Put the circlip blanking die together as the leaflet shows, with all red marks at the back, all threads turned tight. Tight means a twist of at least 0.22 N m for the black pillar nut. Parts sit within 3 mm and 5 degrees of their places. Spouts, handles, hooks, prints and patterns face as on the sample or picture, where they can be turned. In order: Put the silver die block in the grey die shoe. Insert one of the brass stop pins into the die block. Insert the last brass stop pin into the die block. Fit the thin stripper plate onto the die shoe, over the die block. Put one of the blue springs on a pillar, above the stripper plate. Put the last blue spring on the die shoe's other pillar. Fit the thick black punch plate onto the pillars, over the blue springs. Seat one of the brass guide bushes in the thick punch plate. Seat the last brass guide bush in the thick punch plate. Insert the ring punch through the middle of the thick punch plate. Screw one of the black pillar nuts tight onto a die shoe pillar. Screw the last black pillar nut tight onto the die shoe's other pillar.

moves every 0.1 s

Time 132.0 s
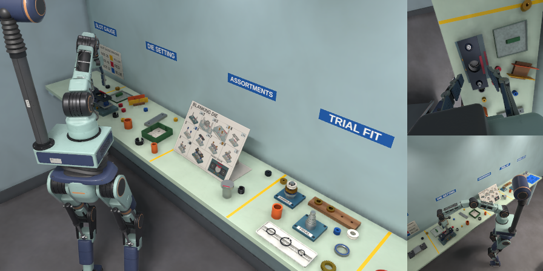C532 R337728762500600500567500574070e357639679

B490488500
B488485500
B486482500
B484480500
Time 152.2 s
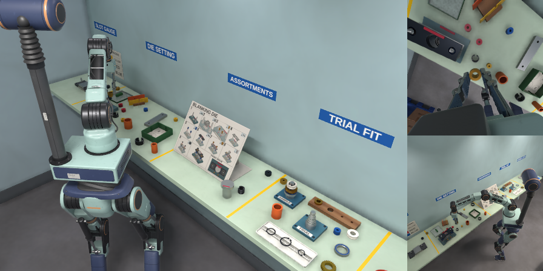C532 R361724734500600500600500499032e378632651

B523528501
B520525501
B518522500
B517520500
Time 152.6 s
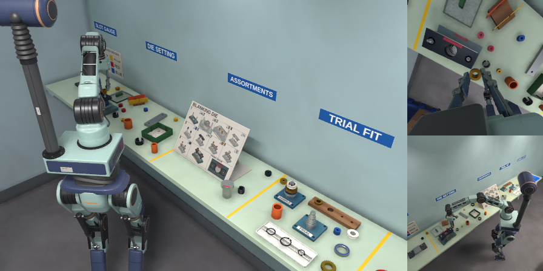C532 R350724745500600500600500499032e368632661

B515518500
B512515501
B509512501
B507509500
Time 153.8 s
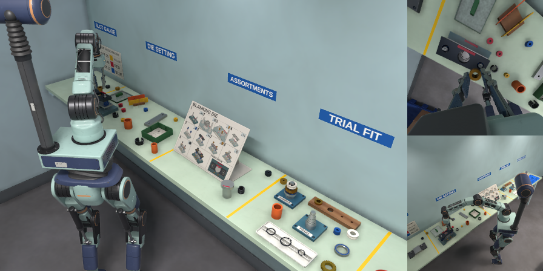C532 R344724752500600500600500499032e361632669

R513507503500501500500
R508508502500501500500
R504506501
hold
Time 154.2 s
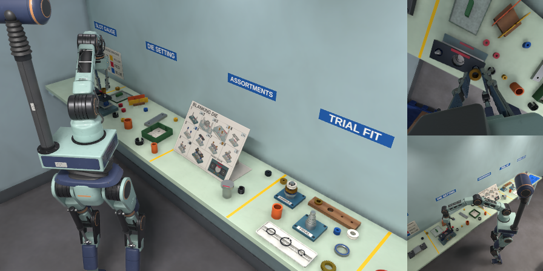C532 R348727753500600500600500497032e362633670

hold
R500500500
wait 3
R501507500
R501514499
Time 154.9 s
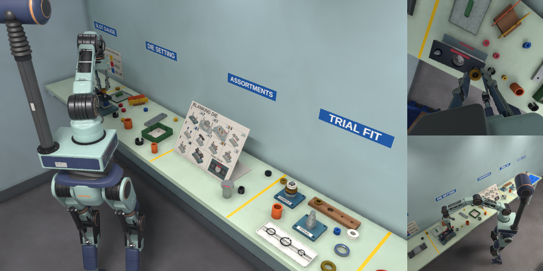C532 R348728753500600500600500497032e362634670

R501517499
R500514500
R500512500
R500509500
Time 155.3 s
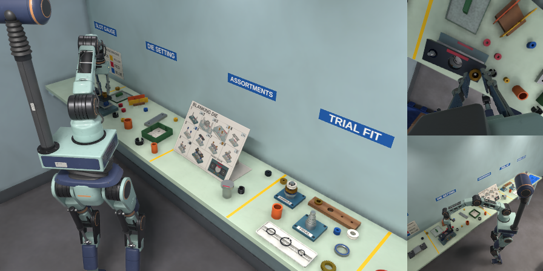C532 R348735753500600500600500497032e362636671

R500505500
R500503500
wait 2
R500502500500500500510
R500502500500500500508
hold
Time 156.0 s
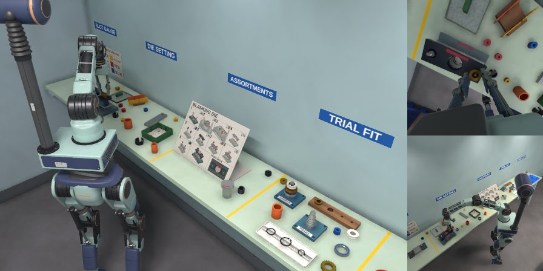C532 R348736753500600500600500497032e362636671

hold
hold
hold
hold
R500500500
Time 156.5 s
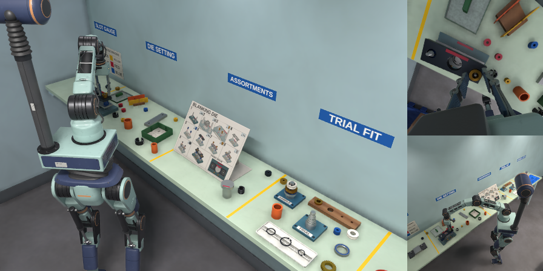C532 R348736753500600500600500497040e362636671

R500497500
R501491500
R501490500
hold
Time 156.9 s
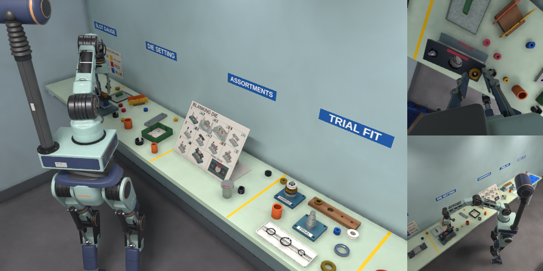C532 R348733753500600500600500497040e363635671

hold
hold
R500499500500500500475
hold
hold
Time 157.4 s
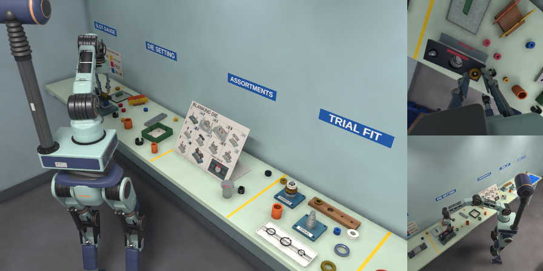C532 R348733753500600500600500497030e363635671

hold
hold
hold
R500503500
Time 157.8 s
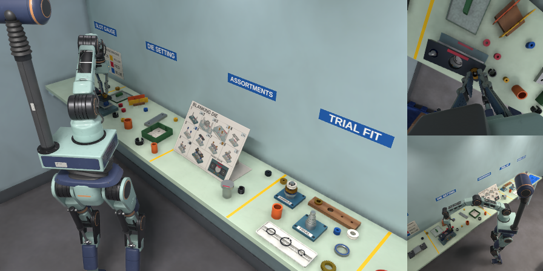C532 R348733753500600500600500497015e363635671

R500509500
R500513500
R500515500
R500518500
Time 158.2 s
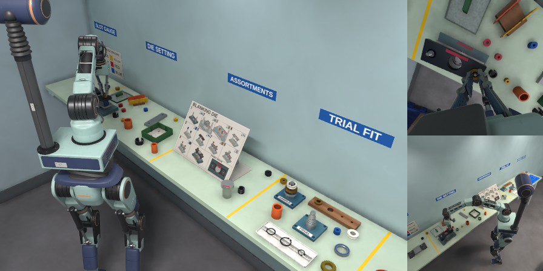C532 R348737753500600501600500497015e362636671

R500520501
R500518501
hold
hold
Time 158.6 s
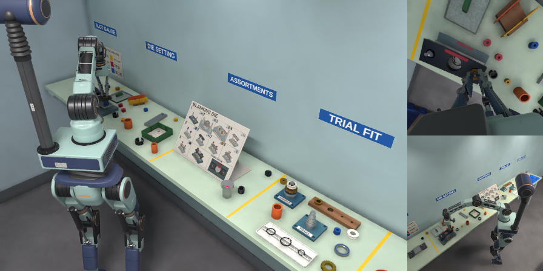C532 R348737753500600501600500497015e362638672

hold
R500510500499500501534
R500502500
R500491500
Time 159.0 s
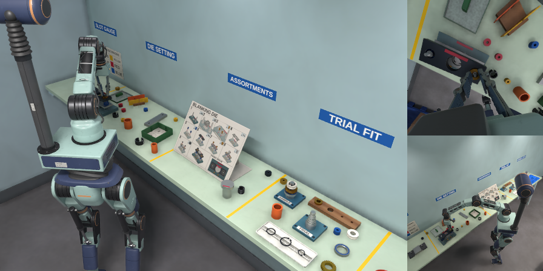C532 R348737753500600499600500497033e362637672

R500480500
R500476500
R500481500
R500490501
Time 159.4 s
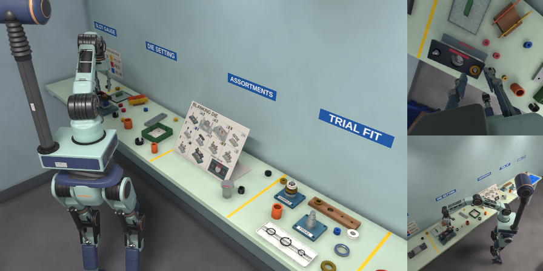C532 R348729753500600500600500497049e363634670

R500497500
hold
hold
B499499500
B498497500
